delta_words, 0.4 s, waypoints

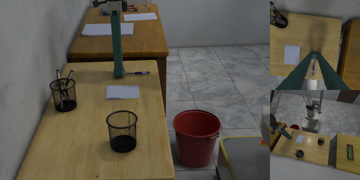R -93 610 1286, 0 100 0, -1 0 100, 5. Camera 637, -2 49 87, 100 4 0

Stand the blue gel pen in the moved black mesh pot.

R up 42 near 3 tipleft 1 close 5
